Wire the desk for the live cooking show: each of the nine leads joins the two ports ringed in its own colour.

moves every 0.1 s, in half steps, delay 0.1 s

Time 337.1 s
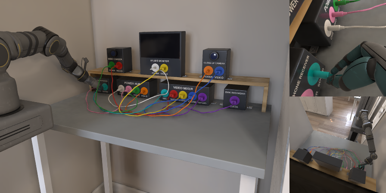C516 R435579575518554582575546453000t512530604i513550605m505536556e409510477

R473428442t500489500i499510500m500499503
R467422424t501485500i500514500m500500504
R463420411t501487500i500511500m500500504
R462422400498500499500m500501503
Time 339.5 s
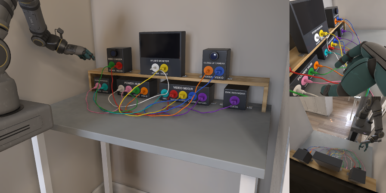C516 R434535532537562569588500453026t513513605i513566605m505537562e404461448

hold
hold
hold
hold
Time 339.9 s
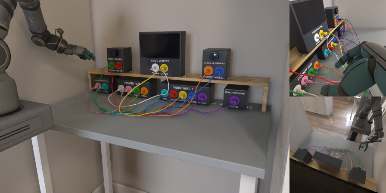C516 R434535532537562569588500453026t513513605i513566605m505537562e404462448

done
